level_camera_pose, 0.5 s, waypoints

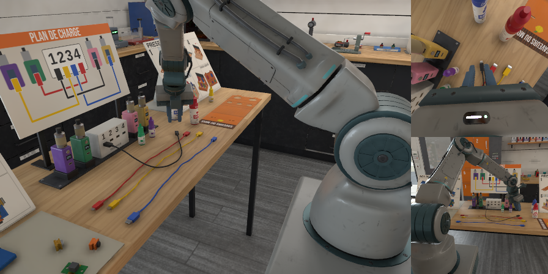R -99 365 927, -6 93 37, 98 0 18, 21. Base. Camera 427, 0 42 91, 100 0 0
R475591482494593537598500518021 B500500500

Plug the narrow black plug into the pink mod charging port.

R476603481494593537599500515021
